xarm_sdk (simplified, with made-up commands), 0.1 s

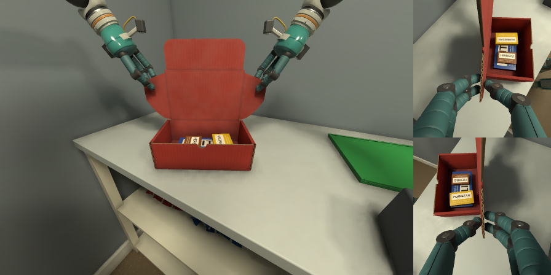R 624 -154 1008, 7 49 -87, 100 -6 5, 1, tips 0 -8 146, 12 11 146, -12 9 147. L 634 163 1011, 10 -50 -86, -99 -4 -9, 2, tips 0 11 145, 12 -9 147, -12 -8 147. Base. Head 0 28. Camera 199 0 1064, 88 0 -47, 0 -100 0
right.set_servo_cartesian([624.0, -153.9, 1008.3, 176.6, -29.6, 88.5])
right.set_gripper_position(9)
right.move_thumb(0.0, -8.4, 145.7)
right.move_index(11.5, 11.1, 146.4)
right.move_middle(-11.5, 9.0, 147.2)
left.set_servo_cartesian([633.8, 163.4, 1011.0, -173.7, -30.0, -90.6])
left.set_gripper_position(17)
left.move_thumb(0.0, 11.1, 145.1)
left.move_index(11.5, -8.6, 146.7)
left.move_middle(-11.5, -8.3, 146.7)
base.move(0.0, 0.0, 0.0)
head.move(0.0, 28.1)

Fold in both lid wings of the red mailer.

right.set_servo_cartesian([623.9, -153.8, 1008.2, 176.7, -29.6, 88.5])
right.set_gripper_position(0)
right.move_thumb(0.0, -8.7, 144.9)
right.move_index(11.5, 6.2, 146.4)
right.move_middle(-11.5, 8.6, 146.9)
left.set_servo_cartesian([633.7, 163.4, 1011.0, -173.7, -30.0, -90.6])
left.set_gripper_position(0)
left.move_thumb(0.0, 5.8, 144.2)
left.move_index(11.5, -3.2, 145.8)
left.move_middle(-11.5, -3.4, 145.8)
head.move(-0.1, 28.1)
